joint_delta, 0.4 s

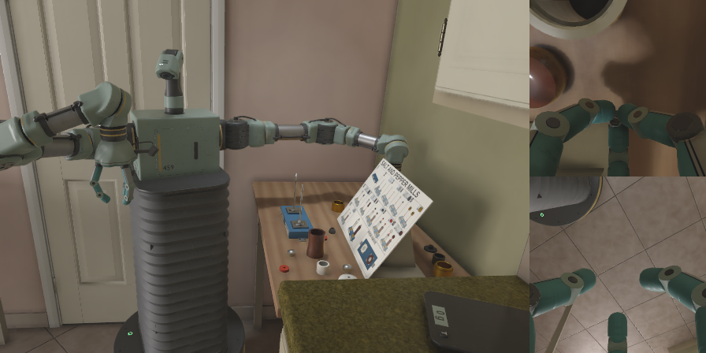R joints 101 48 -67 126 -120 142 -116, 355 -215 234, -1 0 -100, 82 -58 -1, 43, tips 0 -30 146, 26 15 146, -26 15 147. L joints 91 88 -95 61 -120 104 35, 320 737 45, 0 0 -100, -9 100 0, 6, tips 0 8 146, 10 -5 147, -12 -6 147. Torso joints 299. Base. Camera 1303 -266 605, -85 41 -33, 42 90 4

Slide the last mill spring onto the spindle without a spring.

R500500500500500500500501t500500500i500501500m499500500 L540635614732342715480494t500493496i488506493m513506493 B500500500
